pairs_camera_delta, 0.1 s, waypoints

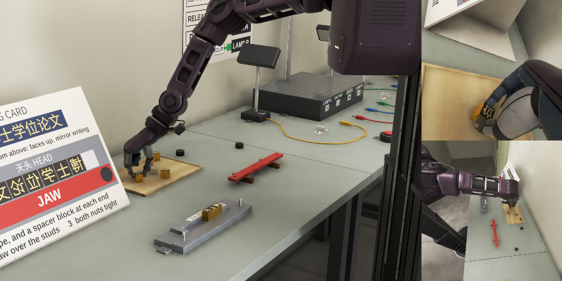R -185 84 1725, -3 95 31, -93 9 -35, 7, tips 13 25 104, 13 52 105, 6 37 61, -8 34 55, -18 33 49. Base. Camera 1448, 3 -95 -31

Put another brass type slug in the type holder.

position x=+0 y=-2 z=-1 grip=-7 thumb thumb_x=+1 thumb_y=+11 thumb_z=-3 index index_x=+2 index_y=-10 index_z=-3 middle middle_x=+0 middle_y=+0 middle_z=-2 ring ring_x=+0 ring_y=+0 ring_z=-3 little little_x=+0 little_y=+0 little_z=-1 | base forward=+0 left=+0 turn_left=+0.0
